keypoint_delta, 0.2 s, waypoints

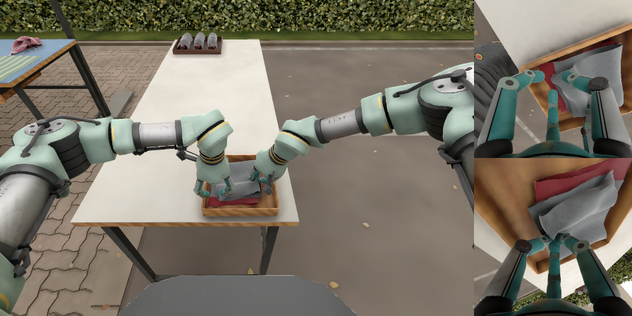R 63 556 463, -31 91 26, -70 -41 59, 0, tips 0 -8 148, 7 5 149, -4 6 148. L -69 532 401, -6 99 10, -17 -11 98, 33, tips 0 24 147, 21 -12 146, -21 -12 147. Base. Head 0 45. Camera 1422, 0 71 70, 100 0 0

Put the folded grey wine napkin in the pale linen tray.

R500500500509505493492495507t500518490i479487485m519486486 L495494497499499503501500494t500501500i500500500m499500500 B500500500 E500500
